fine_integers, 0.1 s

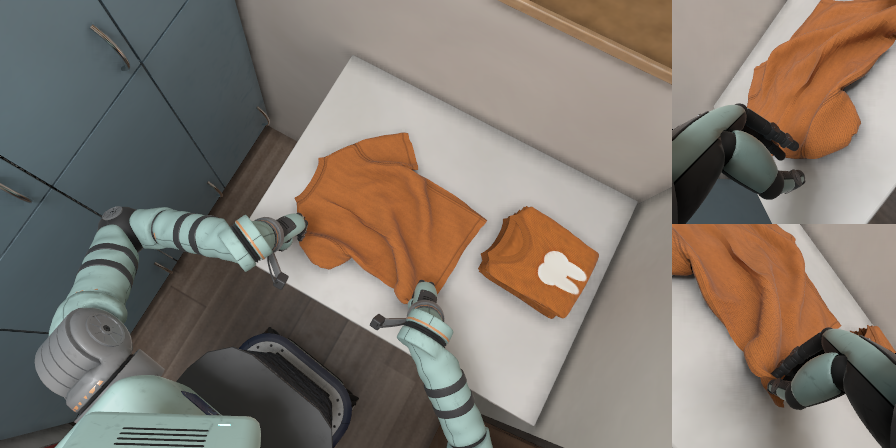R 456 -107 45, -17 -2 -98, 95 24 -17, 0, tips 14 35 103, 17 47 105, 3 45 104. L 402 160 90, -13 -1 -99, -99 5 13, 22, tips 10 -21 103, 20 -55 108, 1 -57 107. Base. Camera 282 -43 1146, 18 14 -97, 62 -79 0
45595,-10653,4462,-18516,-23781,1896,0,1375,3541,10268,1661,4713,10513,289,4534,10398,40221,16014,9015,20864,-22006,-1244,2225,1010,-2080,10320,2031,-5456,10828,69,-5675,10656,0,0,0

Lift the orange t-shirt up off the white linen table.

45584,-10648,4466,-18514,-23782,1897,0,1667,6217,8751,1626,2683,9462,388,3661,9931,40863,15401,8251,21220,-21997,-945,2736,1089,-1896,10325,2014,-5897,10667,188,-5842,10596,0,1,0
